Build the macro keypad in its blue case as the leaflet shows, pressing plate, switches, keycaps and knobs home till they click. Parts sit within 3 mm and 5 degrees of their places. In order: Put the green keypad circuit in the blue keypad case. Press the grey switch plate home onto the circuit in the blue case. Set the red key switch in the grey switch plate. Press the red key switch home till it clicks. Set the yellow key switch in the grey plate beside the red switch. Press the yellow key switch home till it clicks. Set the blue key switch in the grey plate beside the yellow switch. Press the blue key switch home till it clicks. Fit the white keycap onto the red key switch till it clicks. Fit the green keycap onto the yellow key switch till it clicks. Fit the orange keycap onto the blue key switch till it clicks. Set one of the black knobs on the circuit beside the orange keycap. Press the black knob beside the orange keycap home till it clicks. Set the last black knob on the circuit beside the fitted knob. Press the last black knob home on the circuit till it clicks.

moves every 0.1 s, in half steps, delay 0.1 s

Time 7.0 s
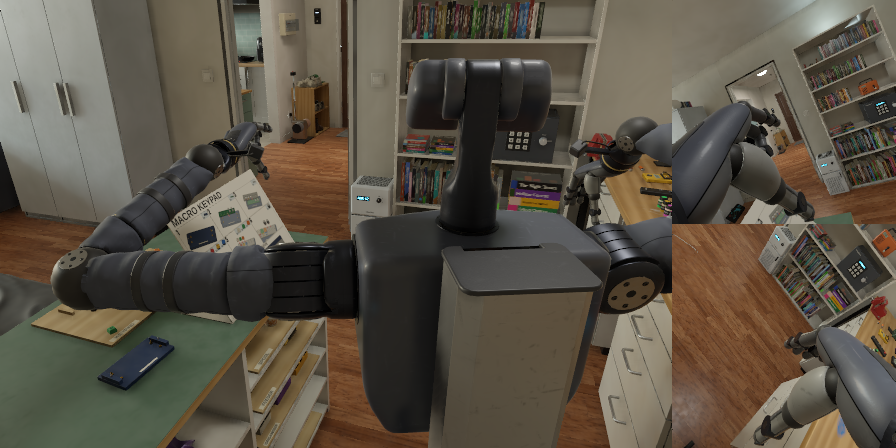C523 R638600503500600500495500600096t515488623i521606624m504606625r487607622l472604602e678557407 L454569522534560573493579439072t515512623i515395624m506456575r490460566l479461560e404581400

L462494455514498534500e506434424
L475490458513500533500e512422433
L490492461510502533500e517422445
L497490468509502530500
L505494474506504528500
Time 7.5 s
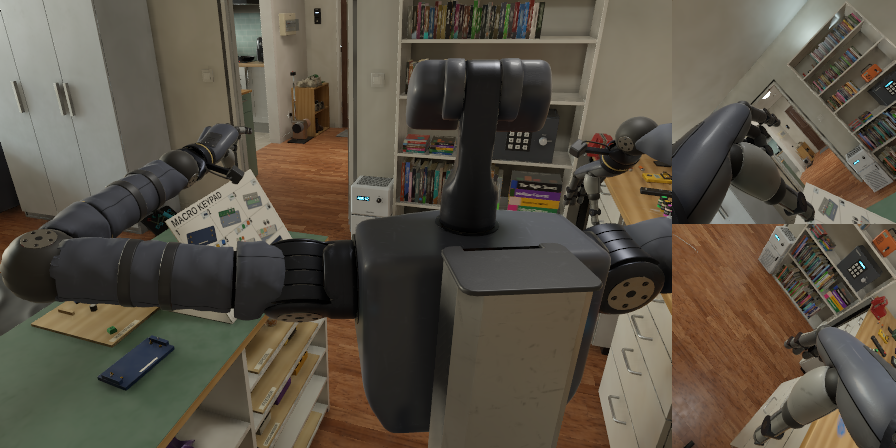C523 R638600503500600500495500600096t515488623i521606624m504606625r487607622l472604602e678557407 L446567510514558581469580448072t515512623i515395624m506456575r490460566l479461560e407564383

L509494479503506525500e524430473
L514496483503506522500e522444482
L511498486504506518500e520456488
L509500489503504512500e517464491
L508498493501502508500e511476496
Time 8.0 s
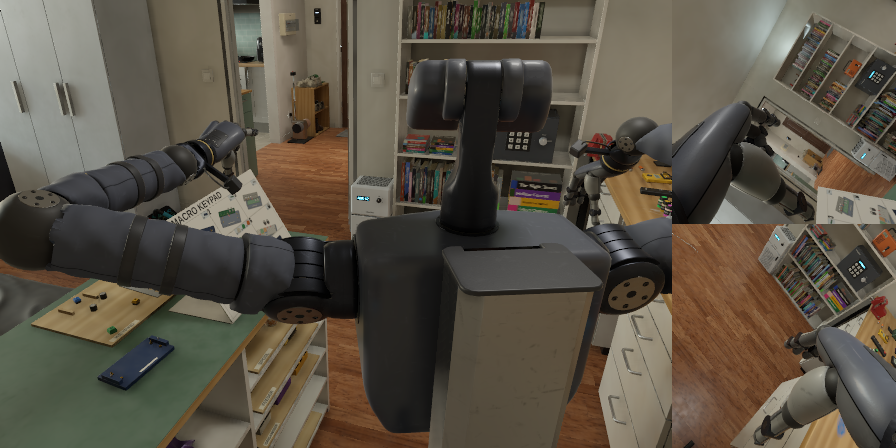C523 R639600503500600500495500600096t515488623i521606624m504606625r487607622l472604602e678557407 L448566505506556582450573453072t515512623i515395624m506456575r490460566l479461560e413549378

L502498497e505488497
R499500502 Le503494500
hold
hold
hold
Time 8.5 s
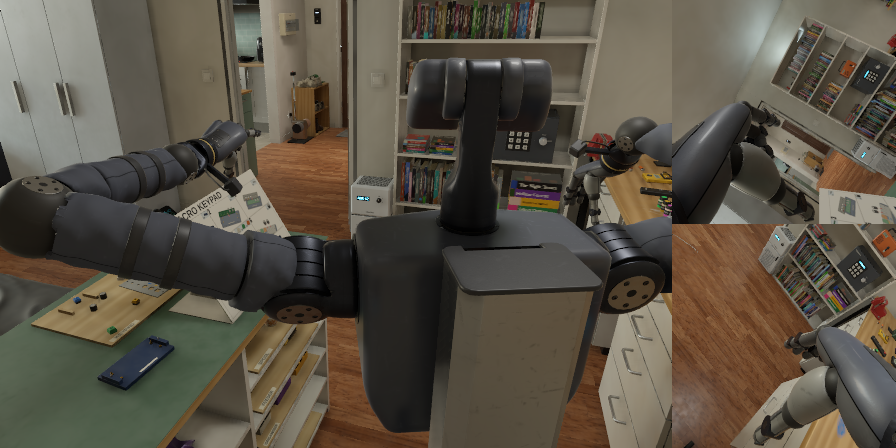C523 R638600503500600500495500600096t515488623i521606624m504606625r487607622l472604602e678556408 L449566505505556582448572454072t515512623i515395624m506456575r490460566l479461560e414548378

hold
hold
R501500498 L500500500500502500500
hold
L503500500
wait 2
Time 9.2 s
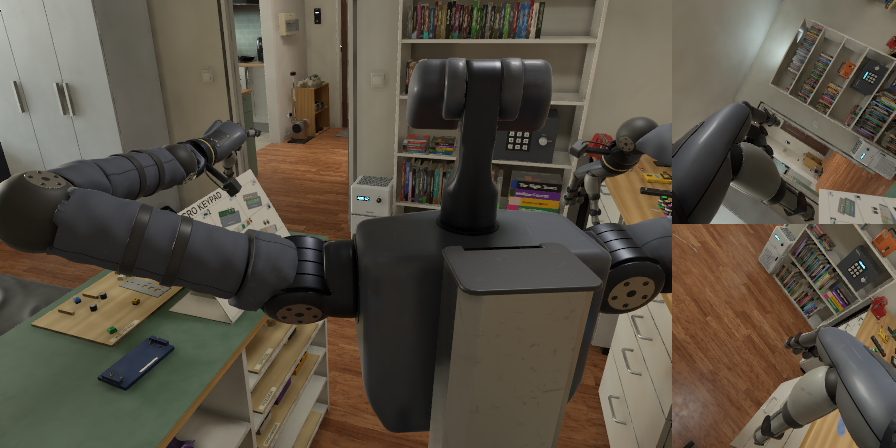C523 R639600503500600500495500600096t515488623i521606624m504606625r487607622l472604602e678557407 L449566505505556582447572454072t515512623i515395624m506456575r490460566l479461560e414546378

hold
hold
L500500500
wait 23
R497500500 L498500499 B502500500
B508500500
B516500501
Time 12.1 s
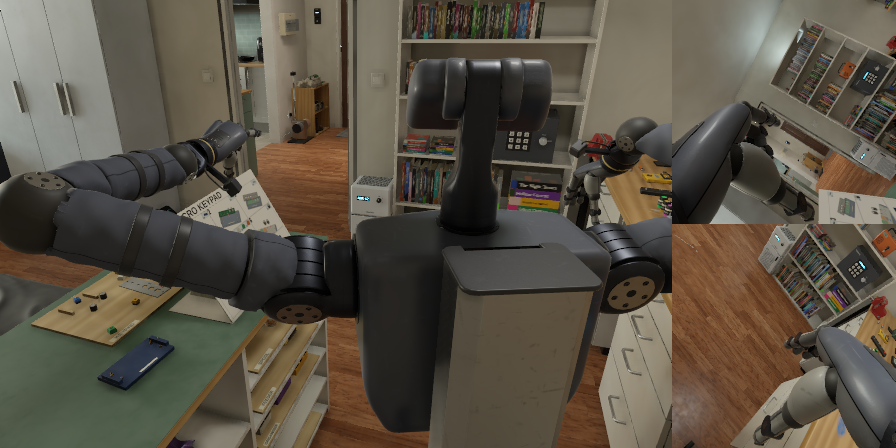C523 R638600503500600500495500600096t515488623i521606624m504606625r487607622l472604602e678556409 L449566505505556582447572454072t515512623i515395624m506456575r490460566l479461560e415546379

R501502506 B525500503
B533500504
B540500505
B547500505
B553500506
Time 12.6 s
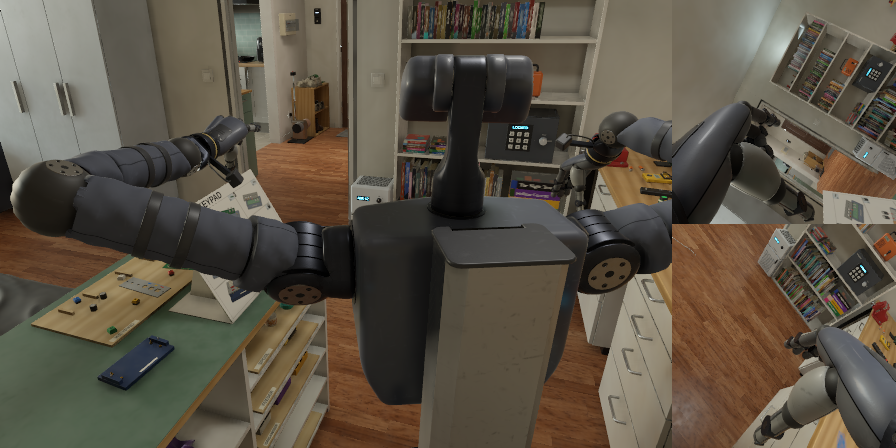C523 R636600521500600500494500600096t515488623i521606624m504606625r487607622l472604602e676556430 L446566521504556583448572454072t515512623i515395624m506456575r490460566l479461560e414546397

B558500507
B562501508
B566501508
B569501507
B570500506
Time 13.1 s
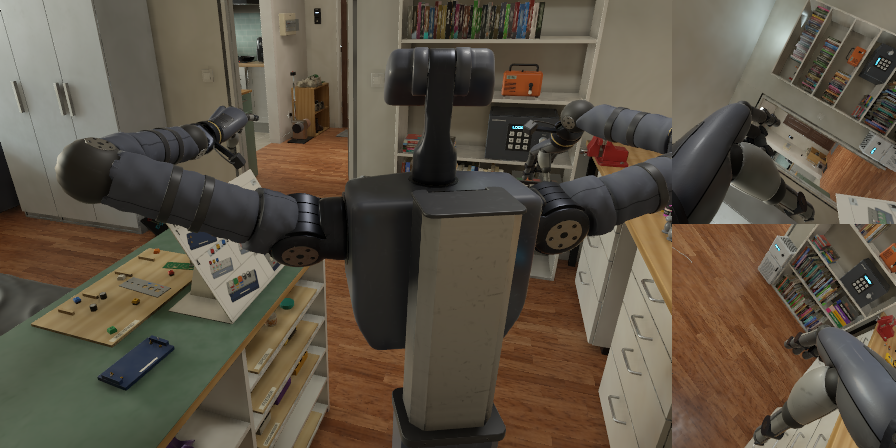C523 R630600558500600500491500600096t515488623i521606624m504606625r487607622l472604602e673556469 L440566552502556583449572452072t515512623i515395624m506456575r490460566l479461560e411546428

B569500507
B568501508
B567501509
B564500506
B560500505
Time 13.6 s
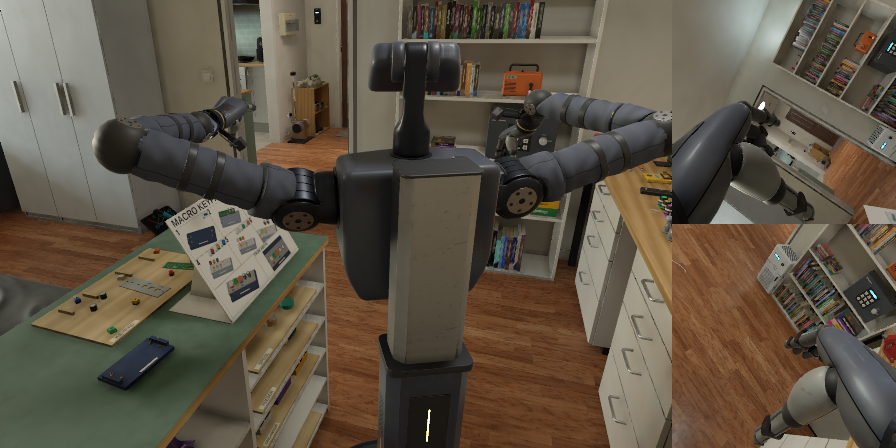C523 R622600598500600500488500599096t515488623i521606624m504606625r487607622l472604602e668556509 L433566587500556583451572451072t515512623i515395624m506456575r490460566l479461560e407546461

B555500507
B549501507
B542500505
B534500502
B527500502
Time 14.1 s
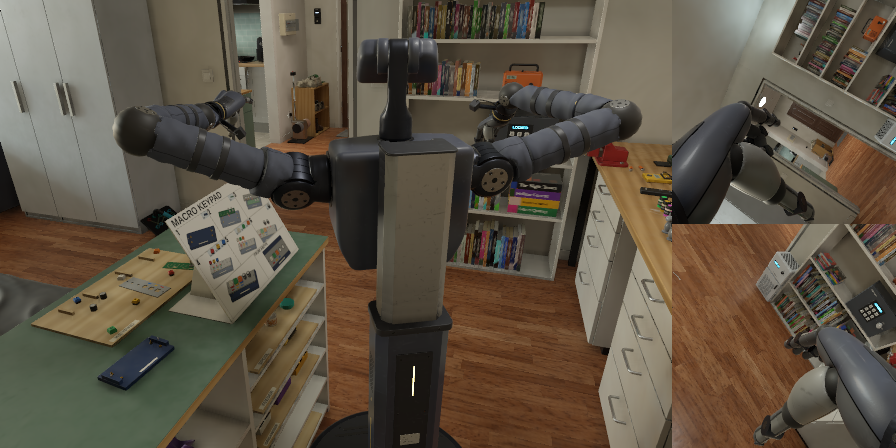C523 R616601627500600500486500599096t515488623i521606624m504606625r487607622l472604602e664556537 L427566612498557582452572450072t515512623i515395624m506456575r490460566l479461560e404546484

B519500503
B510500502
hold
hold
hold
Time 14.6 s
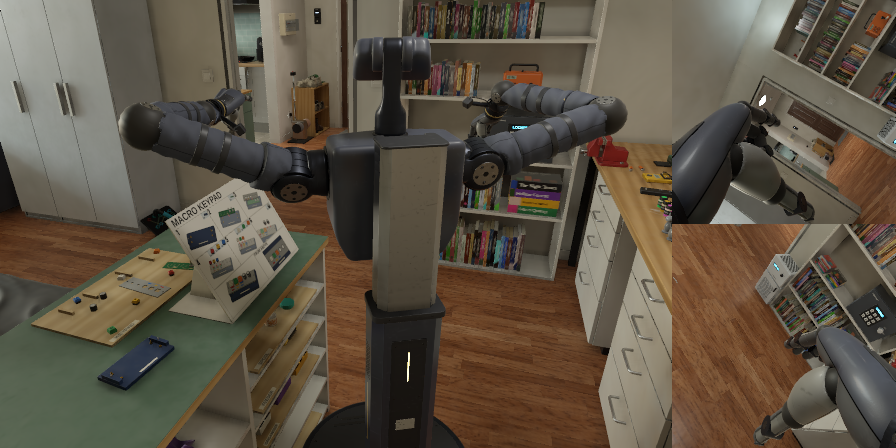C523 R614601634500600500486500599096t515488623i521606624m504606625r487607622l472604602e663556543 L425566618497557582452572449072t515512623i515395624m506456575r490460566l479461560e404546488

hold
hold
hold
hold
hold
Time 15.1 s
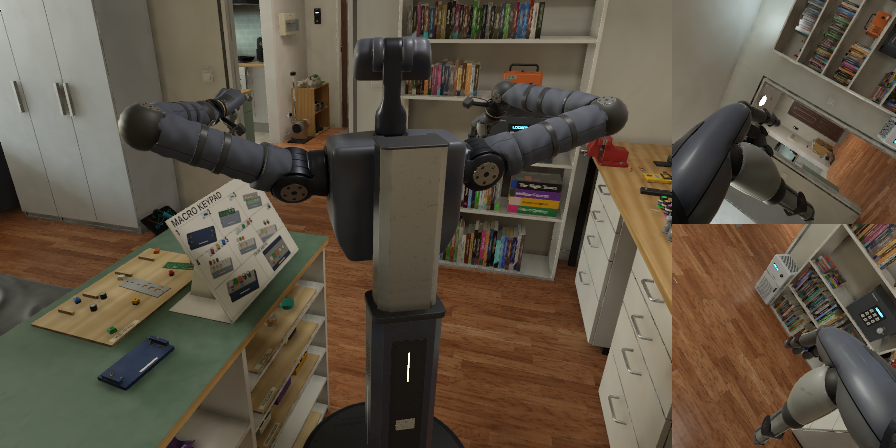C523 R614601634500600500486500599096t515488623i521606624m504606625r487607622l472604602e663556543 L425566618497557582452572449072t515512623i515395624m506456575r490460566l479461560e404546488

hold
hold
hold
hold
hold
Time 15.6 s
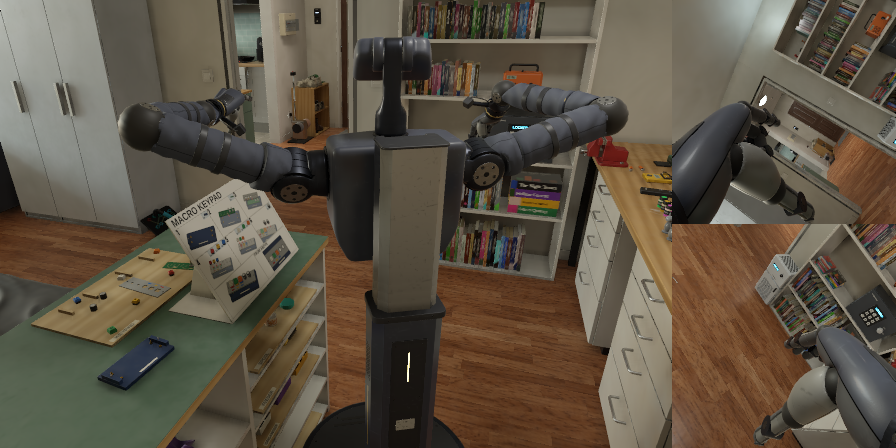C523 R614600634500600500486500599096t515488623i521606624m504606625r487607622l472604602e663556543 L425566617497556582452572449072t515512623i515395624m506456575r490460566l479461560e404546488

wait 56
L477520500494498501500t500494502i500512502
L454542500489496501500t500488501i500517498
L439558500483494502500i500516496
L428568502479492501500t500489499i500512487
L422572503476490499500t500492495i501510485
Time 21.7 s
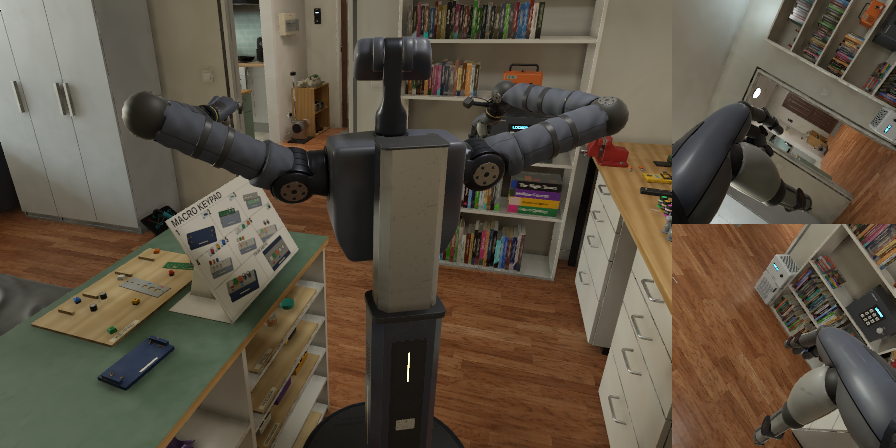C523 R614600634500600500486500599096t515488623i521606624m504606625r487607622l472604602e663556543 L415576617494564576453566441051t515501624i515413621m506456575r490460566l479461560e408537492

L422572503474490500500t500489489i500504492
L423572501473490499500t501488486i500501498
L423572501471488498500t501487496i501507498m500500498r500500498l500500499
L423572501471488498500t499502501i500502497m500500499r500500499l501500500e509476576
L424572497471490498500t499500495i500500497m500501500
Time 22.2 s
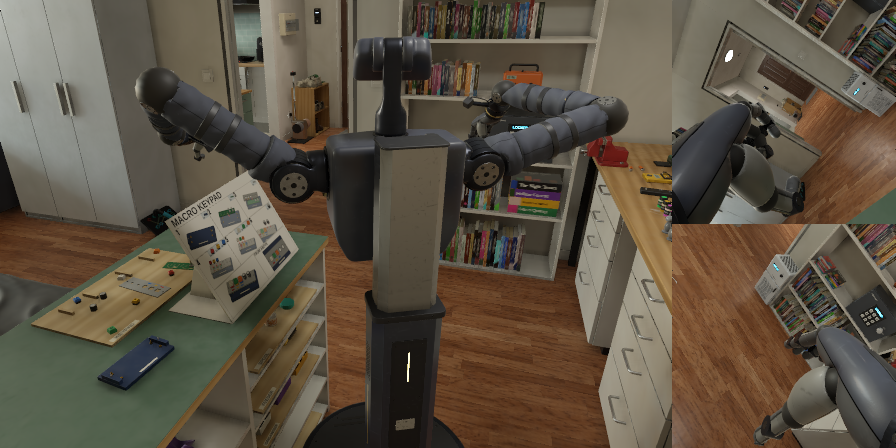C523 R614600634500600500486500599096t515488623i521606624m504606625r487607622l472604602e663556543 L393597617489581557461549422028t516483614i516424609m506456574r490460566l479461559e410529510

L427574486470488497500m500500501r500500501
L433574473471488495500t500498493
L442572457472488493500
L452570442472488493500
L465562427473490492500
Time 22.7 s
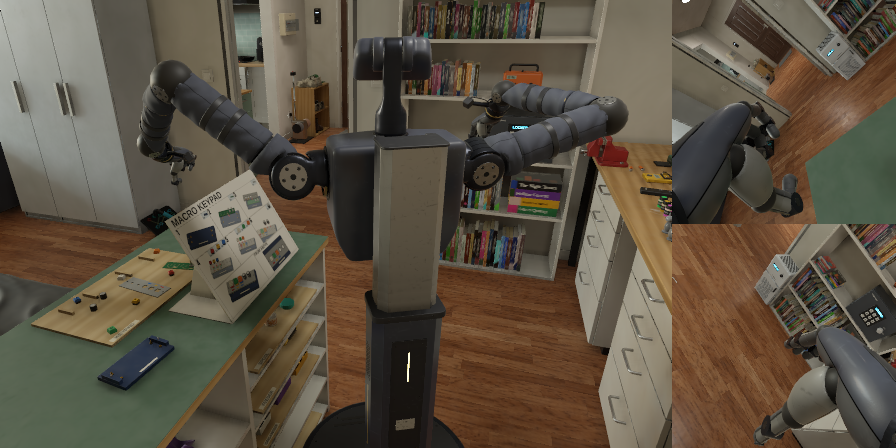C523 R614600634500600500486500599096t515488623i521606624m504606625r487607622l472604602e663556543 L375618608489594531472527408030t516484607i516421607m506456574r490460566l479461560e410530525

L477558419475490490500e504500518
L485556415476490492500e505500514
L492558415476490492500
L500562422479492491500
L506562434483494492500
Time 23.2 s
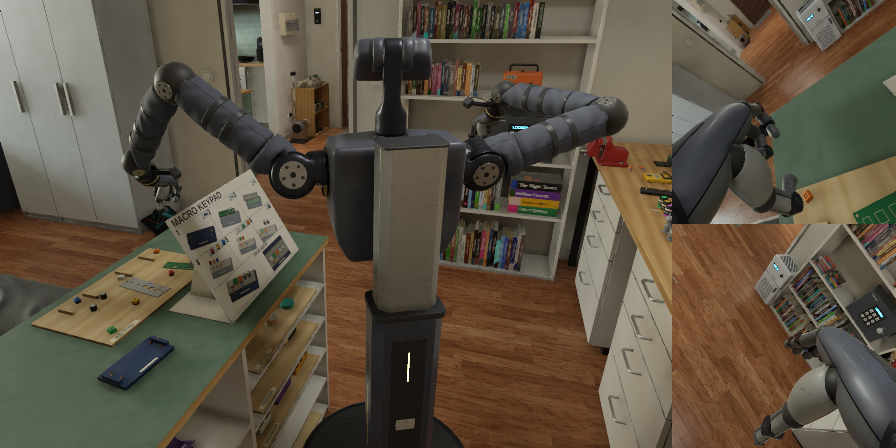C523 R614600634500600500486500599096t515488623i521606624m504606625r487607622l472604602e663556543 L371634585496600508482507402030t516484607i516421607m506456574r490460566l479461560e409532528

L510560452487496495500
L515554468492498497500
L515540484496498499500
L513526493
L508512496
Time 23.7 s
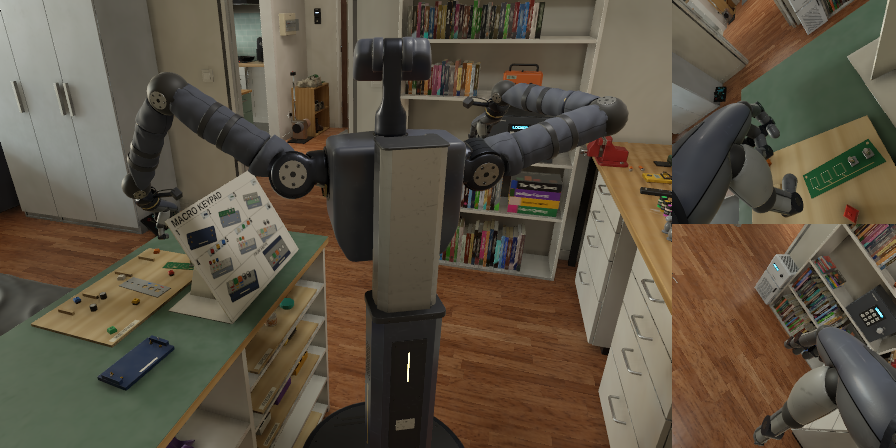C523 R614600634500600500486500599096t515488623i521606624m504606625r487607622l472604602e663556543 L374648575500600500486500401030t516484607i516421607m506456574r490460566l479461560e405537526

hold
hold
L513524490
L526550480
L531558476e477532472
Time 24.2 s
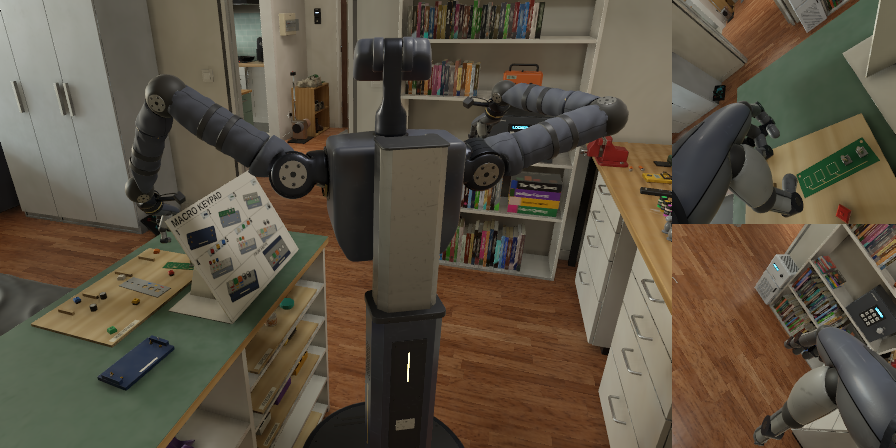C523 R614601634500600500486500599096t515488623i521606624m504606625r487607622l472604602e663556543 L377653573500600499486499401030t516484607i516421607m506456574r490460566l479461560e403540523

L529550479e480532474
L524540483501498498500e483528476
L516526490
L506512495
hold
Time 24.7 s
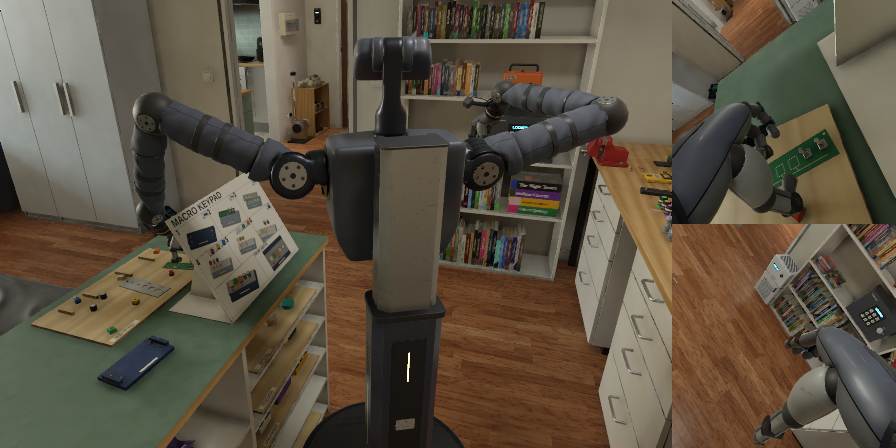C523 R614600634500600500486500599096t515488623i521606624m504606625r487607622l472604602e663556543 L383664568500600500486500401030t516484607i516421607m506456574r490460566l479461560e399546517

L500500500
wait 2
L500504500
L500508500
L500512500
L500512500
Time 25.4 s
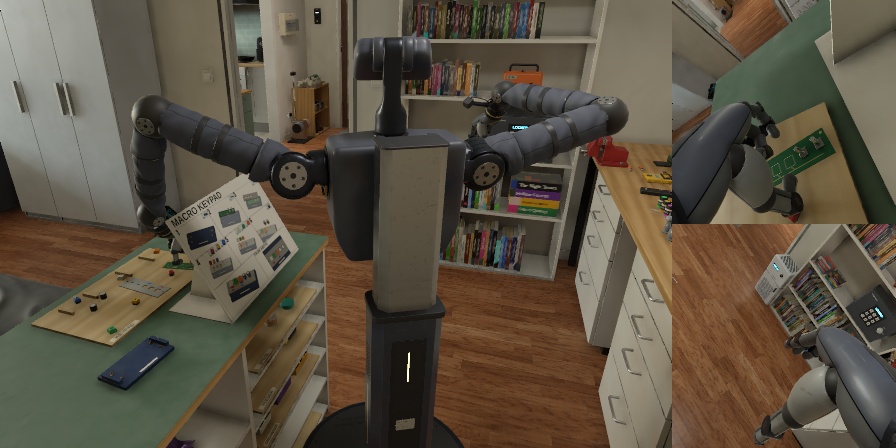C523 R614600634500600500486500599096t515488623i521606624m504606625r487607622l472604602e663556543 L383665568500600500486500401030t516484607i516421607m506456574r490460566l479461560e398548517

L501512498
L500510500
L500510500
L501512498
L501512498
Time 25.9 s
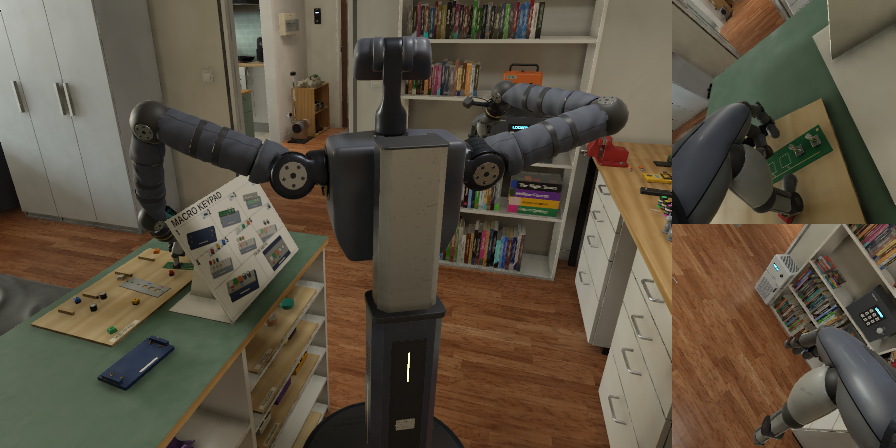C523 R614600634500600500486500599096t515488623i521606624m504606625r487607622l472604602e663556543 L383668568500600500487500401030t516484607i516421607m506456574r490460566l479461560e397551516

L500510500
L500510500
L500512500
L500512500
L500510500
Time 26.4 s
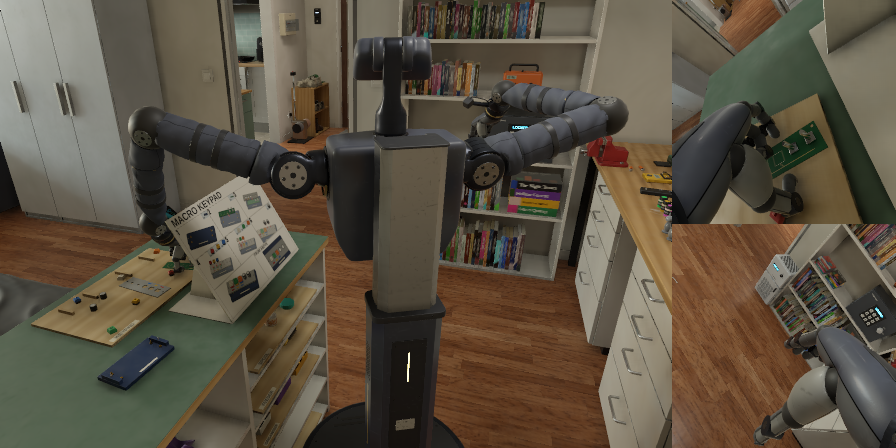C523 R614600634500600500486500599096t515488623i521606624m504606625r487607622l472604602e663556543 L383672568500600500486500401030t516484607i516421607m506456574r490460566l479461560e396554515

L500500500
hold
hold
hold
hold
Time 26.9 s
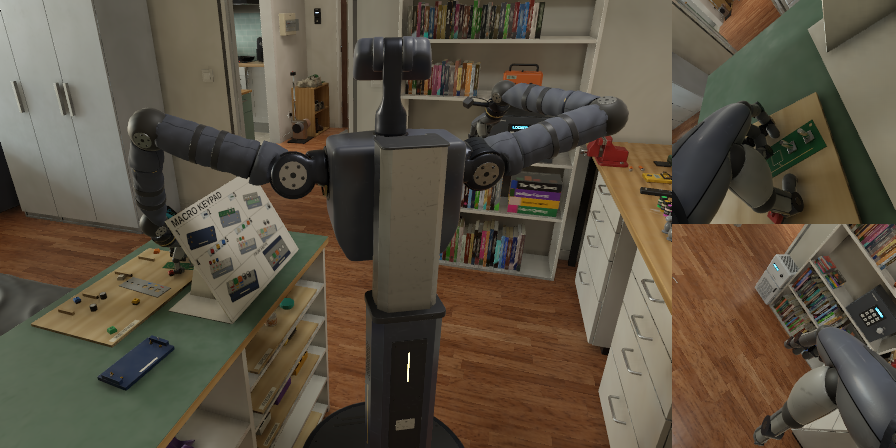C523 R614600634500600500486500599096t515488623i521606624m504606625r487607622l472604602e663556543 L383672568500600500486500401030t516484607i516421607m506456574r490460566l479461560e396553515

Lt500501500
Lt500499499i500502500
Lt501495499i501505500
L500502500
L500504500t501495500i501505500
L500504500i500505500
Lt500498500
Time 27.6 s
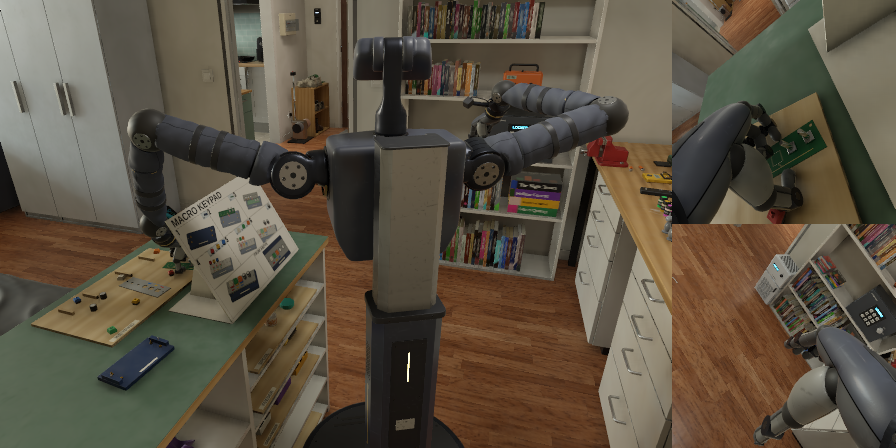C523 R614600634500600500486500599096t515488623i521606624m504606625r487607622l472604602e663556543 L383672568500600500486501401022t517479606i517428607m506456574r490460566l479461560e396554515

Lt500498500i500505500
Li500502500
Lt500499499i501503499m500500499r500500499l500500499
Lt500493498i501509497m500500497r500500497l500500498
Lt501487496i503514494l500500497
Lm500500497r500500497
L498498499t501485495i503516494m500500497r500500497l501499497
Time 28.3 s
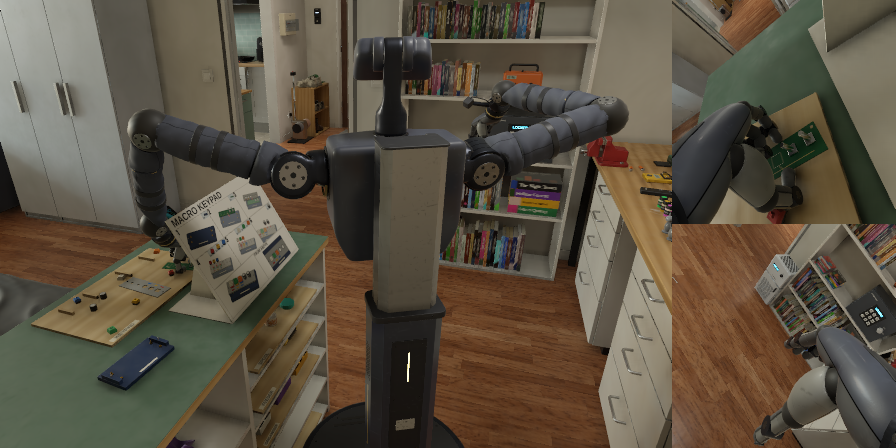C523 R614600634500600500486500599096t515488623i521606624m504606625r487607622l472604602e663556543 L383672568500600500486500401020t517478606i518430607m506456571r490460563l479461557e396554515

L500492500m500500497r500500497
L500484500m500500497r500500497l501499498
L500478500m500500497r500500497l500500498
L495466494
L486452482m500500497r500499497l500500498
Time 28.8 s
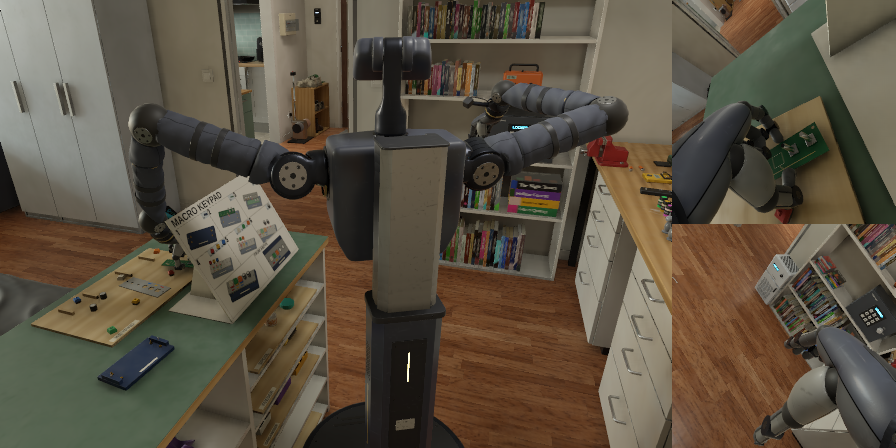C523 R614600634500600500486500599096t515488623i521606624m504606625r487607622l472604602e663556543 L382667568500600500486500401020t517478607i518430608m506456567r490460559l479460553e398549516

L464454459
L437470431
L420486414m500499498r499499499l500499499
L415496411
L416502409
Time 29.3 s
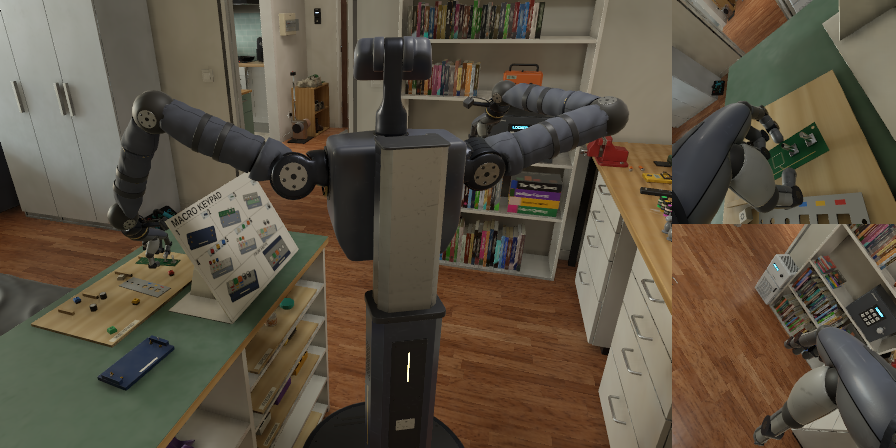C523 R614600634500600500486500599096t515488623i521606624m504606625r487607622l472604602e663556543 L366660549500600501487501401020t517478607i518431608m506455563r490459557l478459552e399546515

L416502409r500498499l500499499
L418500410
L419500409
L424502405499500502500
L435502401
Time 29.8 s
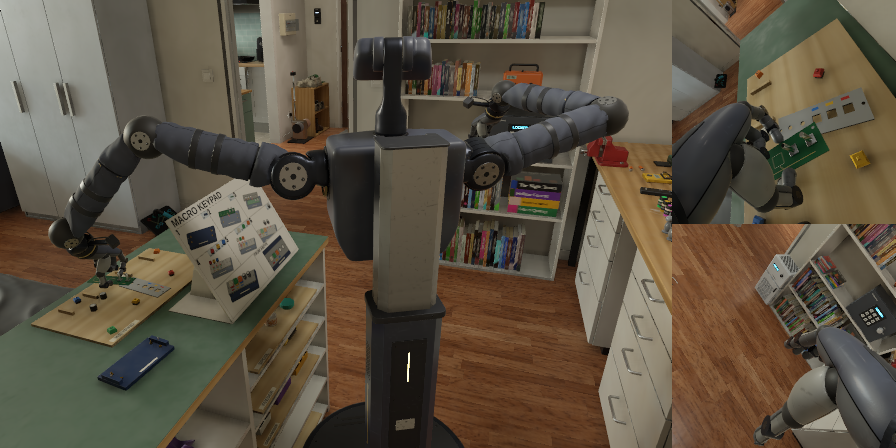C523 R614600634500600500486500599096t515488623i521606624m504606625r487607622l472604602e663556543 L344660524500600500486500401021t517478607i518431608m506455563r490457556l478458551e394560509

L474500396499492502500e491540485
L523500396500480500500
L561498403500460500500
L582498412499442502500
L589498415497430500500
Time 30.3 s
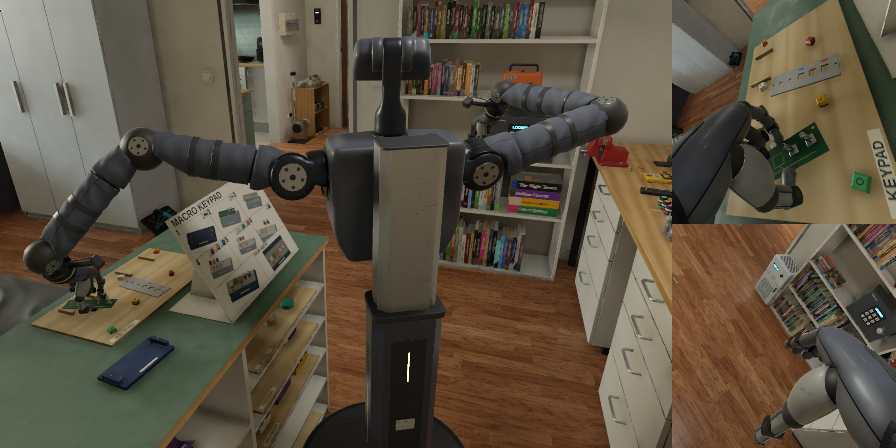C523 R614600634500600500486500599096t515488623i521606624m504606625r487607622l472604602e663556543 L351660497500600501515501401020t517478607i518431608m506455563r490457556l478458551e395559507

L589500415498424499500
L588502416500422497500
L588502419501422498500e504492495
L583502423500430500500
L575502429498440499500
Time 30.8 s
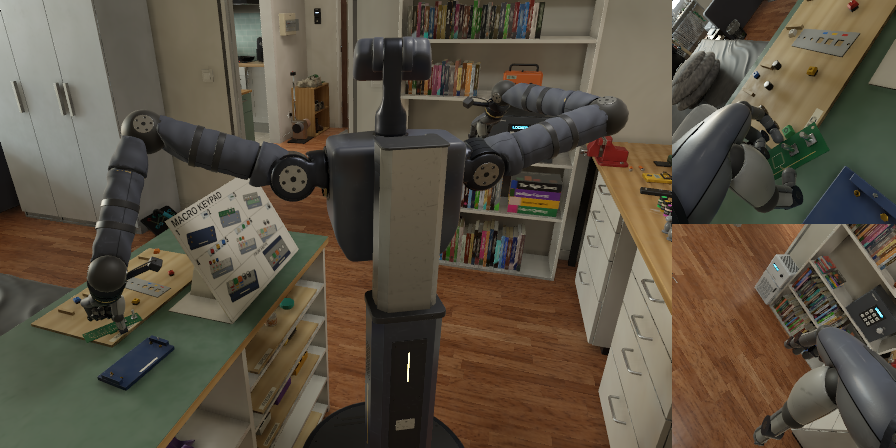C523 R614600634500600500486500599096t515488623i521606624m504606625r487607622l472604602e663556543 L375660474500600501576501436020t517478607i518431608m506455563r490457556l478458551e397553505

L563504442501452498500
L551508454501464498500
L536516467498480499500
L519520482e491534495
L508514493e492526504
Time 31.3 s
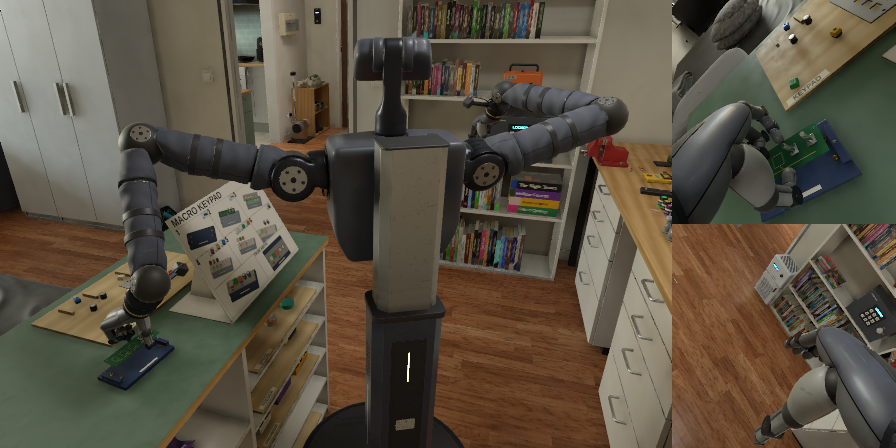C523 R614600634500600500486500599096t515488623i521606624m504606625r487607622l472604602e663556543 L388663463500600501591501459021t517478607i518431608m506455563r490457556l478458551e395561502

L501506498500500500500e497512500
hold
hold
L502506501500498497500
L500516503498496496500
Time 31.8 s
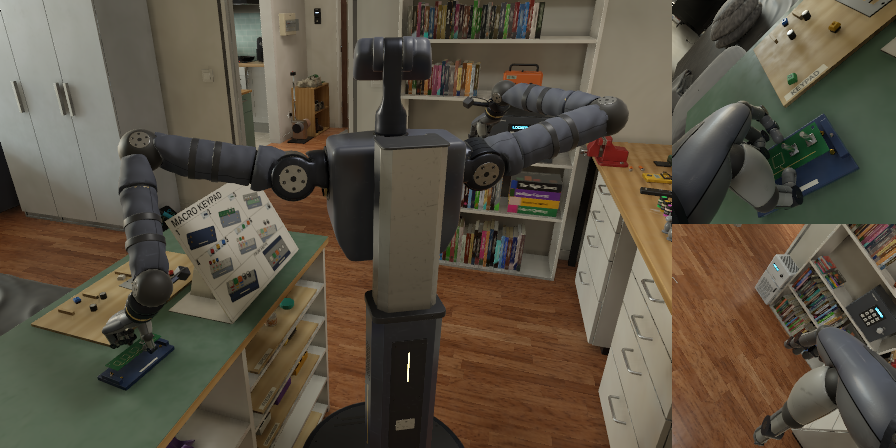C523 R614600634500600500486500599096t515488623i521606624m504606625r487607622l472604602e663556543 L388664463501600501592500460021t517478607i518431608m506455563r490457556l478458551e394562503

L499518504497498498500t502484494
L499516502498500499500
L500512500
L500510500
L500510500
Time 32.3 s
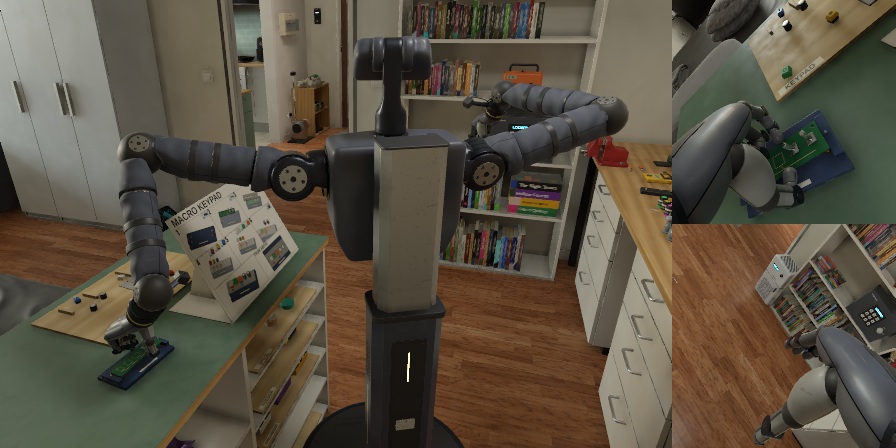C523 R614600634500600500486500599096t515488623i521606624m504606625r487607622l472604602e663556543 L388668463502600500592498461020t518478607i518431608m506455563r490457556l478458551e394564502

L500510500
L500512500
L500514500
hold
hold
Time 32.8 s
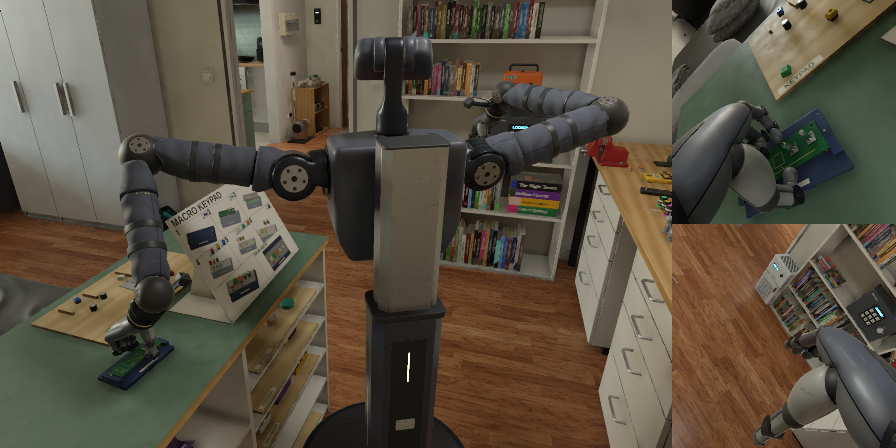C523 R615601634500600500486500599096t515488623i521606624m504606625r487607622l472604602e663556543 L388669463501600500592499461021t519478607i518431607m506455563r490457556l478458551e394565502

hold
L500500500
L500490500
L500490500
hold
hold
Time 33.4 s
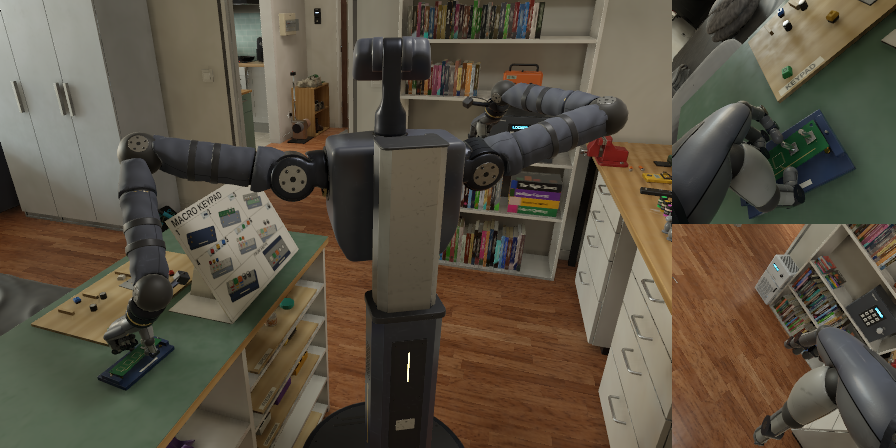C523 R614600634500600500486500599096t515488623i521606624m504606625r487607622l472604602e663556543 L388668463502600500592498461020t519478607i518431608m506455563r490457556l478458551e394564502

L500498500
hold
hold
L498500499500508503500
L500500497499514504500
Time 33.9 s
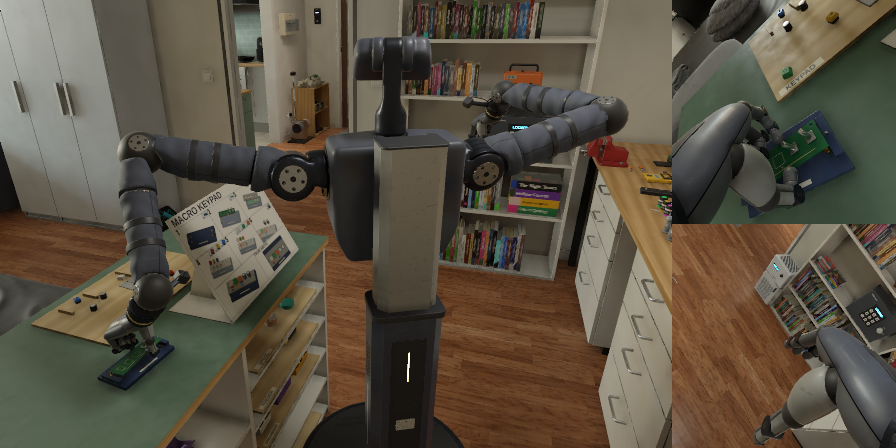C523 R614600634500600500486500599096t515488623i521606624m504606625r487607622l472604602e663556543 L388667463502600500592499460020t519478607i518431608m506455563r490457556l478458551e394564502

L500502497498510503500e496516505
L500502500
L500504500t499485494
L500508500
L500510500
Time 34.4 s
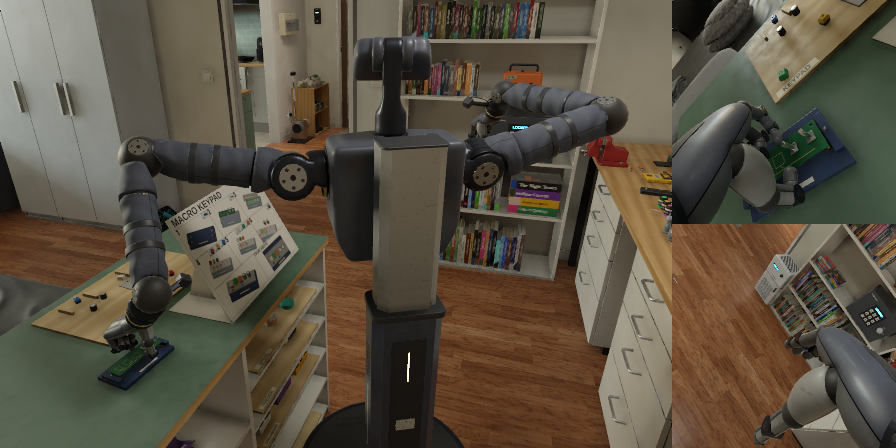C523 R614600634500600500486500599096t515488623i521606624m504606625r487607622l472604602e663556543 L388668463500600499589500455020t519478607i518431608m506455563r490457556l478458551e393567503

L500510500
L500508500
L500506500
hold
hold
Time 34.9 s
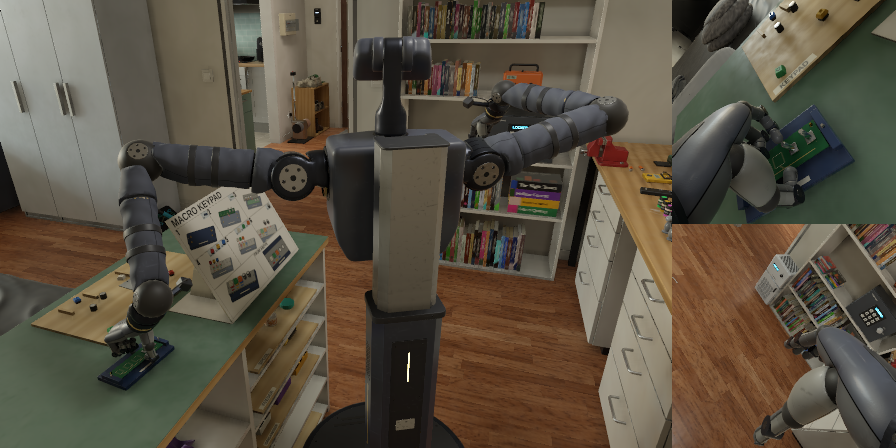C523 R614601634500600500486500599096t515488623i521606624m504606625r487607622l472604602e663556543 L388670463500600499589500455020t519478607i518431608m506455563r490457556l478458551e393568502

hold
Lt499489496i502512495
L500500500t499496499i500504499
Lt500501500i500499500
Lt500502500i500498500
L500498500t500504500i500496500
L500492500t500501500i500499500m500500501
L499468502500502500500t498507502i499492501m500501505r500501502l500501501
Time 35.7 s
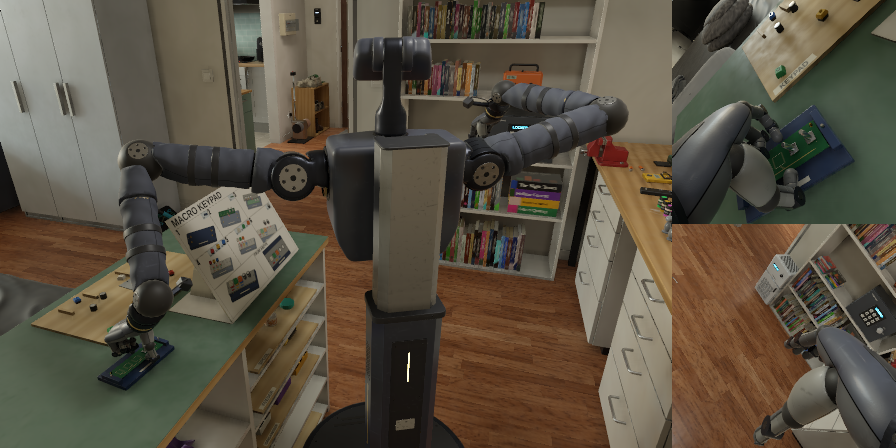C523 R614600634500600500486500599096t515488623i521606624m504606625r487607622l472604602e663556543 L388669463500600499589500455025t519481607i518428608m506455563r490457556l478458551e393567502

L491442505500510500500t497507504i498491504m500500506r500502506l501502505
L465430519500536500500m500500506r500501504l500502504
L437434532500562500500m500500506r500503504l501502504
L418458540501574498500i499499500m500501505r500501505l500501505
L410484544501576498500t499500500
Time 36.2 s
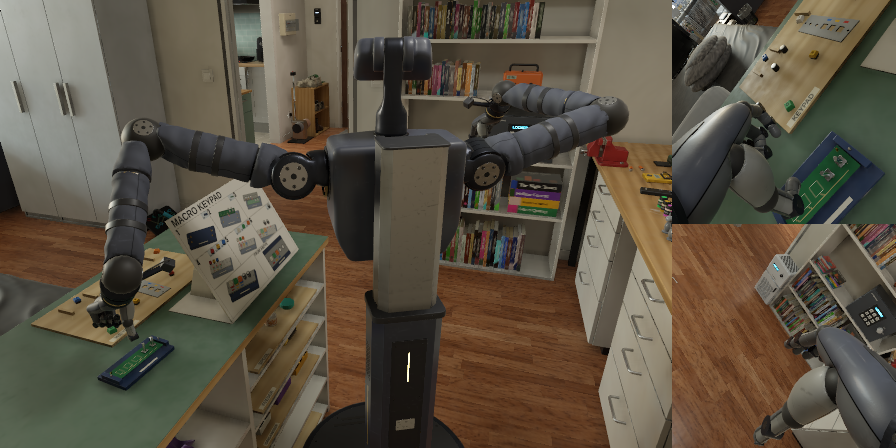C523 R615601634500600500486500599096t515488623i521606624m504606625r487607622l472604602e663556543 L376654469500600499564500423036t516488611i516419612m506456573r490460562l478461557e395556507

L410498544501576498500
L413502544502578501500m500500501r500500502
L416500543502576501500r500500501
L417500544500572500500
L427500552500566500500
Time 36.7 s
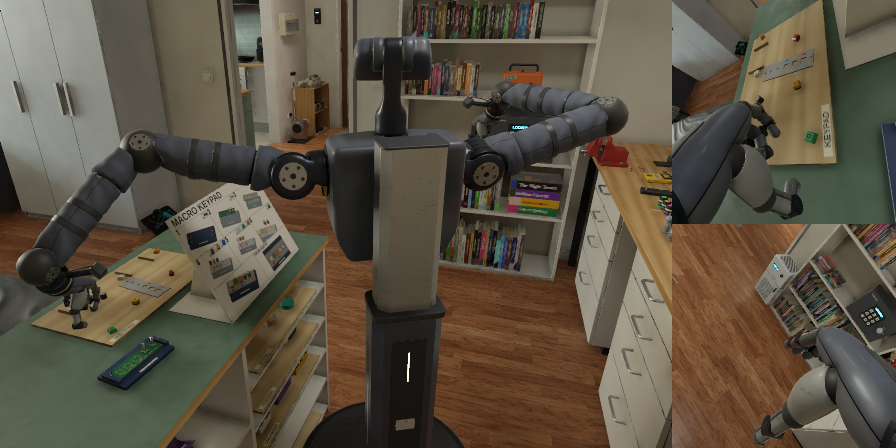C523 R614600634500600500486500599096t515488623i521606624m504606625r487607622l472604602e663556543 L352654481500600500497500400035t515488611i515419612m506457574r490460566l478461559e393566504

L438500560502562501500
L456498572502552501500
L489498593502532501500
L520496607500516503500
L544496613e512412543
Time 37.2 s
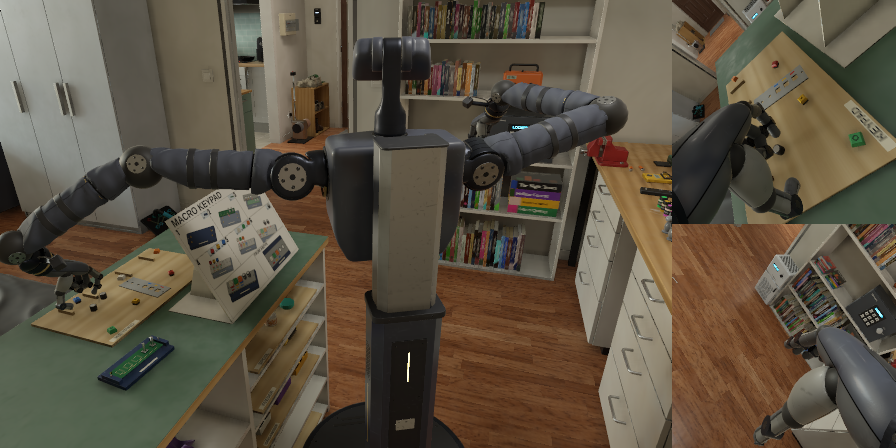C523 R614600634500600500486500599096t515488623i521606624m504606625r487607622l472604602e663556543 L344654503500600500458500409035t515488611i515419612m506457574r490460566l478461559e393566506

L553496610500502500500e517422544
L553498607e518436539
L550504602
L545512591
L537522572
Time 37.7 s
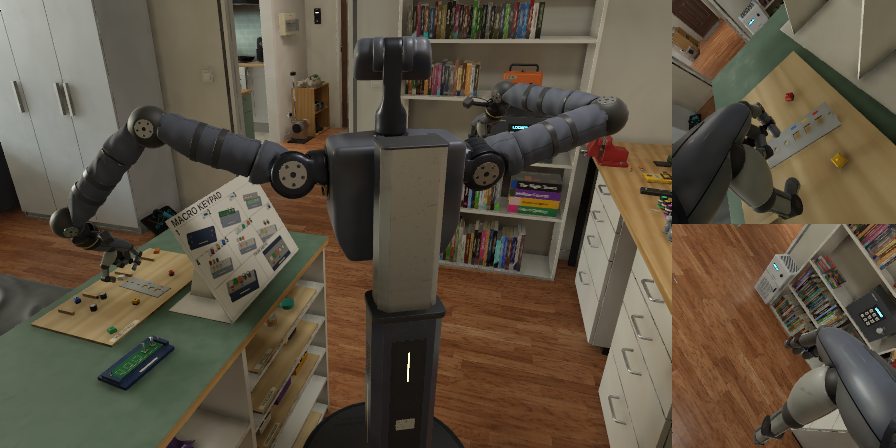C523 R614600634500600500486500599096t515488623i521606624m504606625r487607622l472604602e663556543 L358655532500600499457499410035t515488611i515419612m506457574r490460566l478461559e397550516

L525536550
L513544528
L505538509
L500524500
L500512500
